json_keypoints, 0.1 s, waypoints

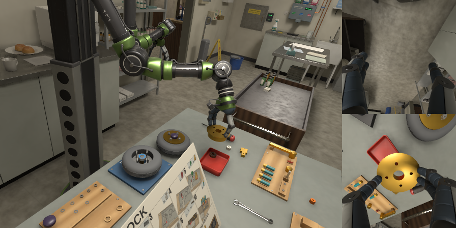R 648 -171 155, 0 0 -100, -65 76 0, 75, tips 0 -46 145, 12 47 147, -12 46 147. L 166 550 193, 4 13 -99, -98 17 -1, 126, tips 0 75 145, 12 -74 147, -12 -74 147. Base. Camera 566 -984 648, -14 85 -50, 97 23 12
{"right": {"points": [647.9, -171.2, 275.1, 679.1, -207.2, 155.1, 617.2, -134.7, 155.1], "thumb": [0.0, -45.9, 145.3], "index": [11.5, 46.8, 146.8], "middle": [-11.5, 46.3, 146.8]}, "left": {"points": [162.2, 534.0, 312.3, 94.5, 562.5, 192.5, 238.4, 537.3, 194.3], "thumb": [0.0, 75.2, 145.4], "index": [11.5, -74.1, 146.5], "middle": [-11.5, -74.1, 146.5]}, "base": [0.0, 0.0, 0.000]}

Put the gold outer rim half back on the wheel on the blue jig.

{"right": {"points": [647.8, -171.1, 275.2, 674.5, -201.9, 155.3, 622.1, -140.1, 155.2], "thumb": [0.0, -21.9, 141.3], "index": [11.5, 26.9, 144.8], "middle": [-11.5, 26.4, 144.8]}, "left": {"points": [161.5, 533.6, 312.2, 94.1, 563.2, 192.6, 237.8, 536.9, 194.2]}, "base": [0.2, -0.1, 0.000]}
